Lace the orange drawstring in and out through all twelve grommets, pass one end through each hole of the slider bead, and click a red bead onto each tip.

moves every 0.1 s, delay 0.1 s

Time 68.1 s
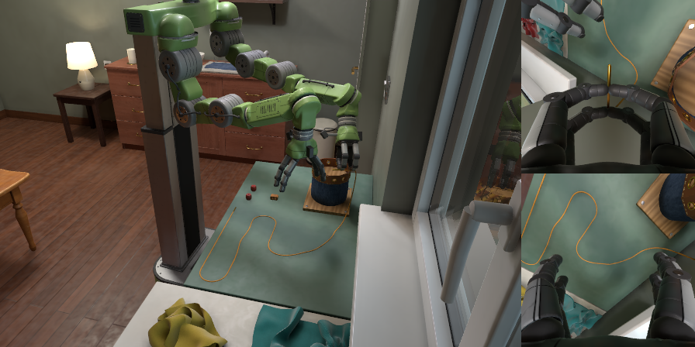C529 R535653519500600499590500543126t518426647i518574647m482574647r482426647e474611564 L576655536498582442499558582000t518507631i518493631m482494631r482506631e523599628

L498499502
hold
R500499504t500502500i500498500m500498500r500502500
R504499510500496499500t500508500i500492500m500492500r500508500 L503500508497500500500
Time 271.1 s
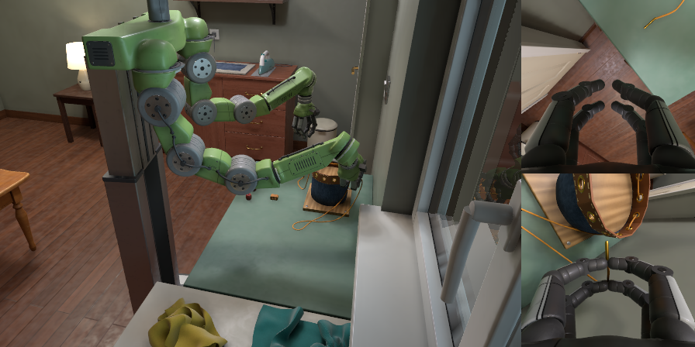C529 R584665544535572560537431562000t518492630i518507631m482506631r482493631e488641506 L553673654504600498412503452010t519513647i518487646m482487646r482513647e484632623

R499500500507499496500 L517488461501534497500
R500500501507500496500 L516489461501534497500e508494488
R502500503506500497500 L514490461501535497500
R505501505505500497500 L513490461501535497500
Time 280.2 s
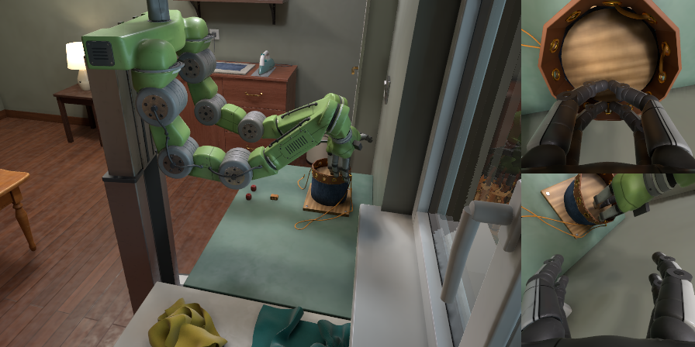C529 R576636525540574554553433552126t518427647i518573647m482574647r482426647e486632500 L577673567517598491550500587000t519506646i518493646m482493646r482509647e496637591

Rt500507500i500496500m500496500r500503500 L498499499
Rt500513500i500490500m500491500r500509500 L495499501
Rt500512500i500489500m500489500r500511500 L492499503
Rt500509499i500489499m500490499r500510499 L490499505500499501500r500494498
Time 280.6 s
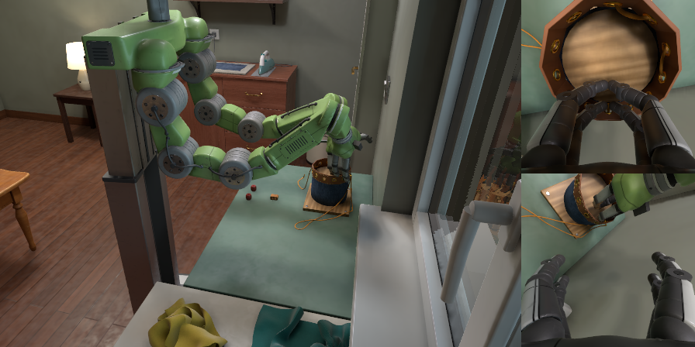C529 R576636525540574554553433552126t518430647i518571647m482572647r482428647e486632500 L576673567517598491550500587000t519506646i518493646m482493646r482509647e495637591

R498499501t500506500i500489500m500490500r500510500 L490498505501498502500
Rt500505500i500489500m500489500r500511500 L491497502503495505500
Rt500504500i500488500m500489500r500511500 L494494498504493507500
Rt500505500i500488500m500489500r500511500 L495493495505491509500
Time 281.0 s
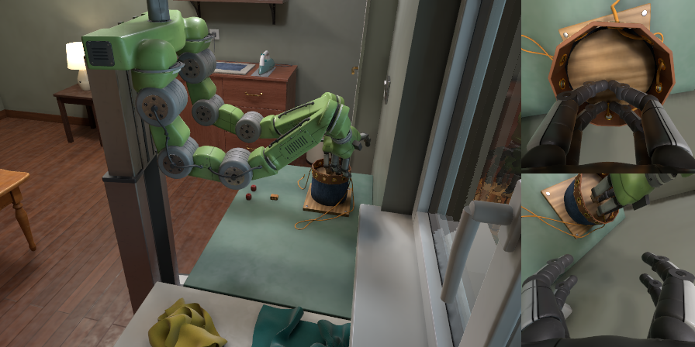C529 R575636525540574554553433552099t518442646i518557647m482558647r482442647e486632500 L573673568515599492548500588000t519506646i518493646m482492646r482509647e494637591

Rt500507500i500488500m500489500r500511500 L495493494506490510500
Rt500508500i500488500m500489500r500511500 L494493495506489511500
Rt500508500i500488500m500489500r500511500 L494492496506489511500
Rt500508500i500488500m500488500r500512500 L495493496506490510500
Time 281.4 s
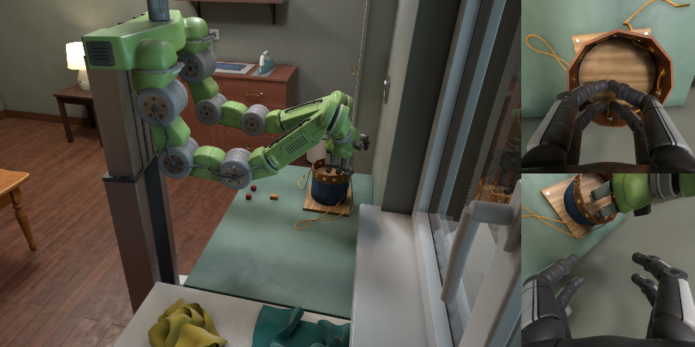C529 R576636525540574554553433552074t518451647i518541647m482543647r482457647e486632500 L570670566501600502534498594000t519506646i518493646m482492646r482509647e499628588

Rt500509500i500488500m500488500r500512500 L495493496505490510500e515467492
Rt500510500i500488500m500488500r500512500e504503500 L494492495502489510500
Rt500512500i500488500m500487500r500513500 L493490495500488509500
Rt500512500i500488500m500487500r500513500 L492492496498487509500
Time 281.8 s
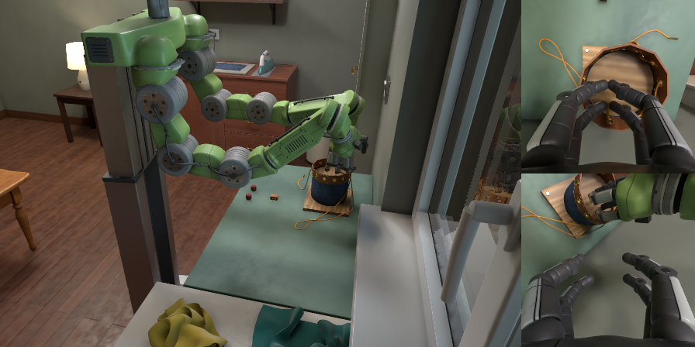C529 R576635525541573554553433552049t518462647i518527647m482529647r482471647e486631500 L568667564485599507520496598000t519506646i518493646m482492646r482509647e505615584

Rt500512500i500494500m500494500r500506500 L493489496497487508500
Rt500512500i500495500m500494500r500506500 L492491496496488508500
Rt500512500 L492491496495488507500e507492505
Rt500502499i500493498m500492498r500508498 L492492496493488504500e500503508
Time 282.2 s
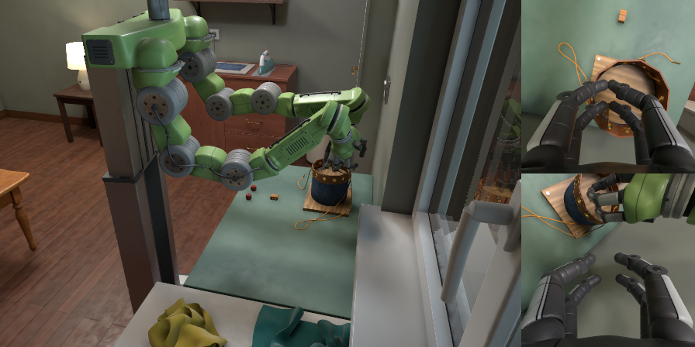C529 R576636525540574554553433552026t518475647i518517647m482519647r482481647e486633500 L566664562474597501504500600000t519506646i518493646m482492646r482509647e508607585

Rt500501500i500499500m500498500r500502500 L491496497491489501500e492511512
Rt500502499i500499499m500498499r500502499 L490497498489489498500
Rt500507499i500495498m500494498r500505498 L490498498488489497500
Rt500501500i500502500m500501500r500499500 L490498498488490496500
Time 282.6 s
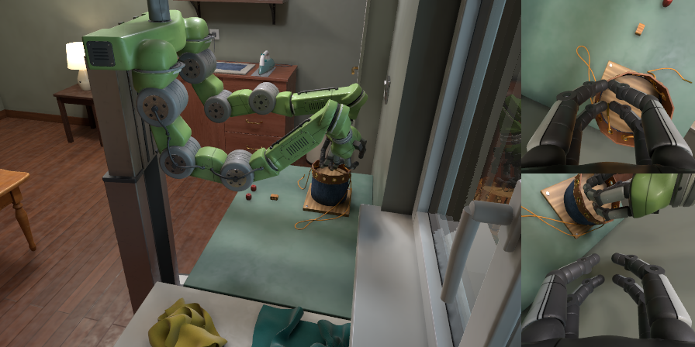C529 R576636525540573554553433552015t518482646i518513646m482514646r482486646e487633500 L562662560472595484486513598000t519506646i518493646m482492646r482509647e505610589

Rt500499500i500499500m500499500r500501500 L490499498489490496500
Rt500499501i500504501m500504501r500496501 L490499498489490497500
L490498497488490497500
L490498498488491497500
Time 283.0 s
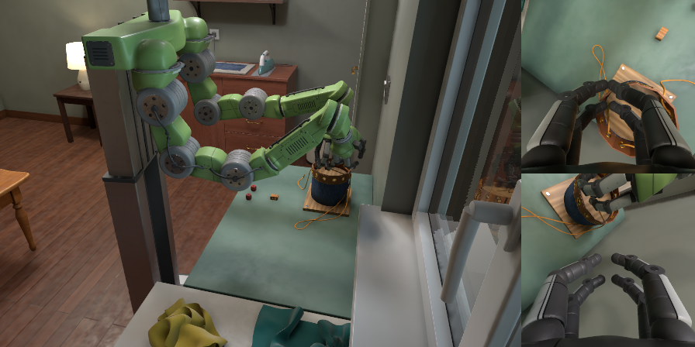C529 R575636525540574554553433552013t518484646i518513646m482512646r482487646e487633500 L559661559482592466473529592000t519506646i518493646m482492646r482509647e495617595

L489498499488492496500
L489498499487493496500
L488498499486493497500
L488498500485494497500
